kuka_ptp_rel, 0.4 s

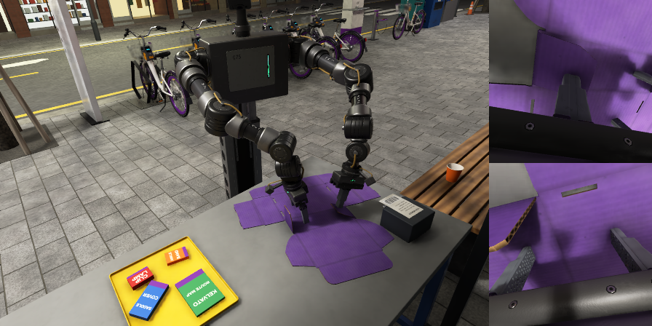R joints 74 1 -101 51 -61 2 56, 595 -17 17, 2 23 -97, -100 9 0, 100. L joints 81 12 -115 56 -47 16 -44, 647 119 40, 7 -30 -95, -9 -95 29, 0. Torso joints 774. Base. Camera 1381 -476 747, -82 27 -50, 35 94 -7

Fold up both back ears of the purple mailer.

R: PTP_REL {A1 -0.03, A2 -0.15, A3 -0.10, A4 -0.47, A5 0.04, A6 0.26, A7 -0.23}
R: GRIP(100.2)
L: PTP_REL {A1 -1.93, A2 -1.96, A3 -0.74, A4 -3.67, A5 1.10, A6 0.75, A7 -0.84}
L: GRIP(0.4)
